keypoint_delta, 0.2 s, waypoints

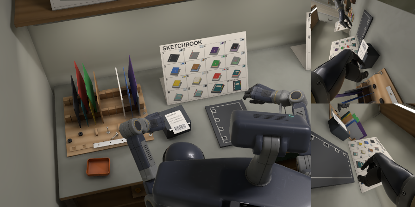R 377 1325 1095, -31 83 46, -86 -45 24, 9, tips 15 30 124, 15 64 126, 6 44 74, -10 40 66, -21 39 60. L -59 1314 942, -15 83 53, -96 1 -30, 8, tips 15 -31 124, 15 -62 125, 6 -44 74, -10 -40 66, -22 -39 60. Base. Camera 1422, -3 77 63, 100 4 0

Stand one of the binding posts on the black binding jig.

R500498500500500500500500500t500500500i500500500m500500499r500500499l500500500 L483522526494496503502496505t500500500i500499500m500500500r500500500l500500500 B500500500
